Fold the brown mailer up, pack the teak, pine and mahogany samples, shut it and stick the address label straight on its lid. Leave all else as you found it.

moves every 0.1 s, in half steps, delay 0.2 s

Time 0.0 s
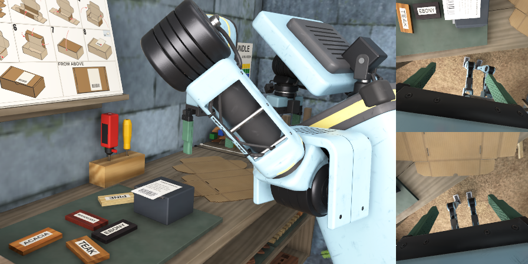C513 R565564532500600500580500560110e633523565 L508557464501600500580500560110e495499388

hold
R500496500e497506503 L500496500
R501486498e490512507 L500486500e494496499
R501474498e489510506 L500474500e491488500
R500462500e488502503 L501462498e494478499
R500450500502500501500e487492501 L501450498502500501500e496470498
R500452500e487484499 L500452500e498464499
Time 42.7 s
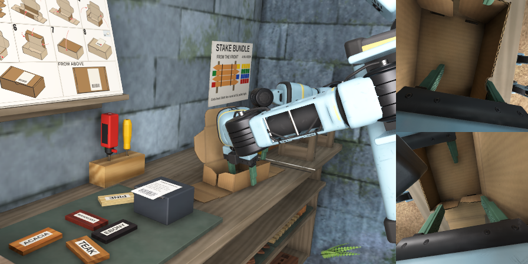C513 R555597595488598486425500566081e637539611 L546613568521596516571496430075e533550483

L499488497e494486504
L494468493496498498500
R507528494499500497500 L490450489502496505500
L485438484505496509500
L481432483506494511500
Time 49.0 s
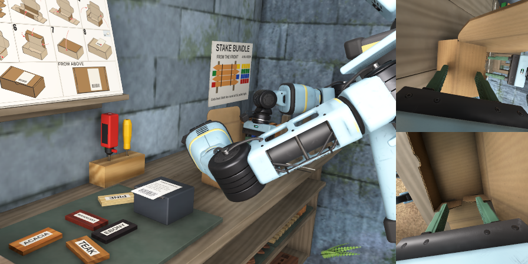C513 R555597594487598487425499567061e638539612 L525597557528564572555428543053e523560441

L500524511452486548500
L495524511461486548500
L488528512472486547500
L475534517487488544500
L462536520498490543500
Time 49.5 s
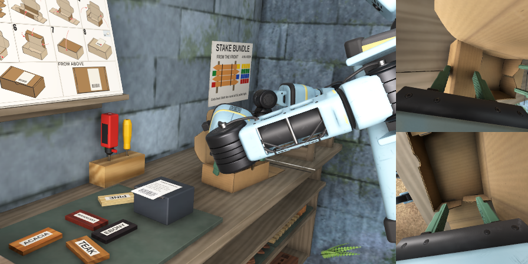C513 R555597594487598487425499567061e638539612 L526602559483590541569481570050e522551462

L450536513507494534500e507512508
L445534501512496523500e499510487
L458522496508498512500e498508486
hold
hold
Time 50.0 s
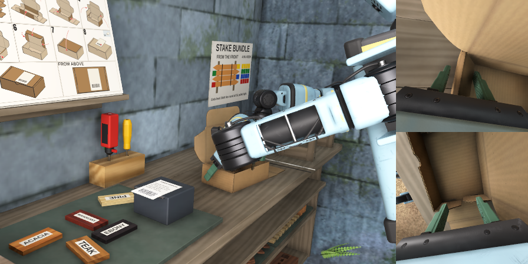C513 R555597594487598487425499567061e638539612 L516610561455579541567499574050e524554464

hold
R498502504500500500500
hold
R497504501
hold
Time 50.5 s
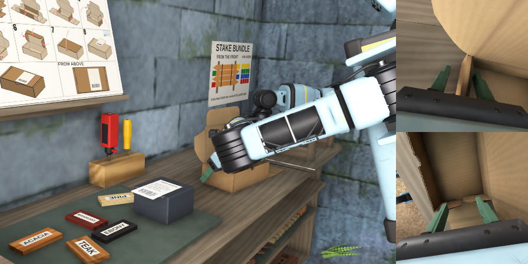C513 R555597594487598486426499567060e638539612 L515610561455579541567500574050e524554463

L500504500
R500500500500500500500
hold
hold
hold
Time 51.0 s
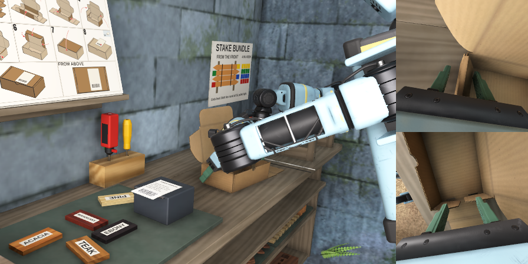C513 R555596594486598487426499567060e639539612 L515610561455579541567500574050e524554464

R500504500
R500504500500500500513 L500504500500500500460
L500504500500500500460
L500502500500500500460
L500502500500500500490
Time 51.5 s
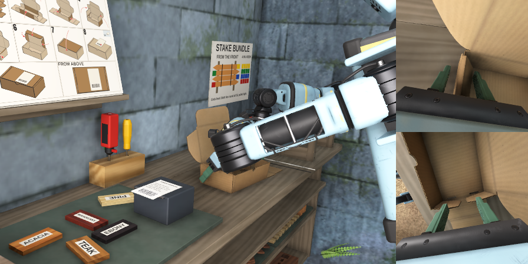C513 R555596594486598487426499567068e639539612 L515610561455579542567500574037e524554464

L502502501500500500490
L502502501500500500495
L501504498500500500490
L501504498498500499490
L500504500498500499490
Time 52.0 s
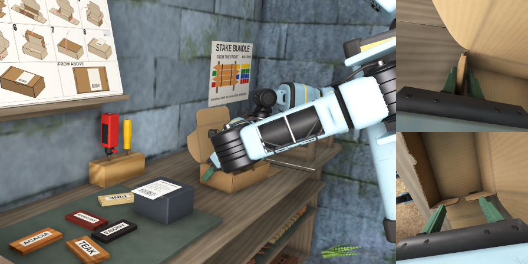C513 R555596594486598487426499567073e639539612 L515610561454579542567499574022e524554463

L502502501500502500492
L502502501500502500492
L502502501500500500494
L502502501500500500495
hold
